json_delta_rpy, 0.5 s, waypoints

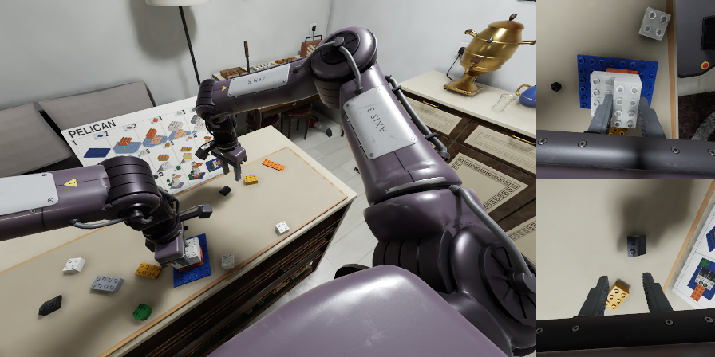R 583 -209 95, 1 0 -100, 93 36 0, 44. L 406 19 82, 0 0 -100, -97 26 0, 31. Base. Camera 118 -45 582, 57 -38 -73, -56 -83 0

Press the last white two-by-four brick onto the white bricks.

{"right": {"position": {"x": 2.3, "y": -1.3, "z": -1.9}, "rotation": {"roll": 0.0, "pitch": 0.2, "yaw": 0.0}}, "left": {"position": {"x": 0.5, "y": -0.6, "z": 0.1}, "rotation": {"roll": 0.0, "pitch": 0.3, "yaw": 0.6}, "grip": 0.00}, "base": {"forward": -0.2, "left": 0.0, "turn_left": 0.0}}
